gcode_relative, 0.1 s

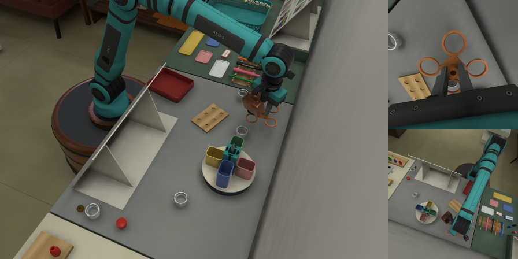R 824 93 104, 0 0 -100, 99 -16 0, 20. Base. Camera 1050 -690 932, -35 52 -78, 81 58 3

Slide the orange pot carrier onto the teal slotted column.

G91 G1 X1.4 Y-23.8 Z14.8 A0.1 B0.0 C-0.8 S0.0
